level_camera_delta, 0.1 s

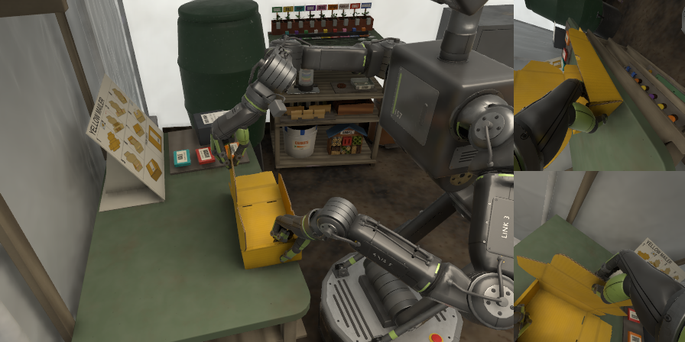R -77 480 692, -4 100 -2, -99 -4 -16, 0, tips 15 39 123, 23 51 125, 6 51 125, -11 43 56, -22 41 51. L 38 688 597, -48 86 -16, 20 -7 -98, 14, tips 16 -37 124, 24 -67 125, 6 -65 124, -10 -44 56, -22 -42 51. Base. Camera 1504, -2 59 81, 100 3 0

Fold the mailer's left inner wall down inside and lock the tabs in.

R500502500500500500500t502519492i498490496m500495498r500500500l501499501 L500502500500500501486t493477489i499507498m500507497r500501500l500500500 B500500500
